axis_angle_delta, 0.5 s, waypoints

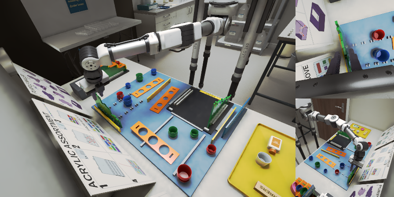R 897 -301 138, -4 -34 -94, -99 13 0, 24. Base. Camera 1145 234 554, -56 -51 -66, -61 79 -9

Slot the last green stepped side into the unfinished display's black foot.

position: -0.1 -0.7 -2.0; gripper: 0.0
base: 0.0 0.0 0.0
